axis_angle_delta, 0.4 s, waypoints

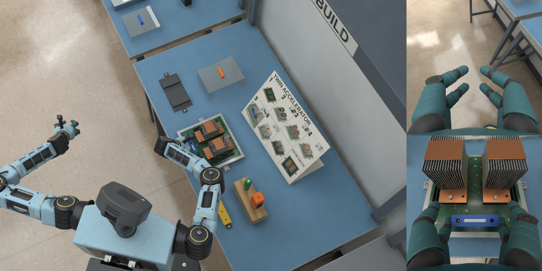R 562 -97 907, 41 -51 -76, -78 -63 0, 112, tips 19 -66 131, 19 66 131, -19 53 137, -19 -50 137. L 496 459 1009, 67 23 -71, 33 -94 1, 19, tips 19 17 131, 19 -18 131, -19 -17 131, -19 18 131. Base. Camera -243 -334 2907, 40 10 -91, 22 -97 -1

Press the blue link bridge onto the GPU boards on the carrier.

right position: 0.2 -0.3 -0.4; rotation: -0.75 -0.12 -0.66 0.2; thumb: 0.0 0.1 0.0; index: 0.0 0.0 0.0; middle: 0.0 -0.2 0.0; ring: 0.0 -0.6 -0.2
left position: 0.2 -0.1 0.0; rotation: 0.52 0.86 -0.03 0.1; gripper: 1.9; index: 0.0 0.0 0.0; middle: 0.0 0.0 0.0
base: 0.0 0.0 0.0
